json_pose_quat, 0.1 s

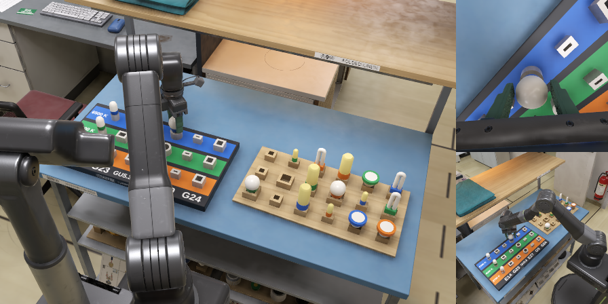R 632 243 936, 0 0 -100, -66 -75 0, 53. Base. Camera -411 -335 1997, 66 25 -71, 36 -93 1
{"arm": {"position": [0.632, 0.243, 0.936], "rotation": [0.001, 0.935, -0.354, -0.001], "gripper": 0.053}, "base": [0.000, 0.000, 0.000]}

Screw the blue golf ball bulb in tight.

{"arm": {"position": [0.633, 0.243, 0.937], "rotation": [0.002, 0.992, -0.124, -0.001]}}
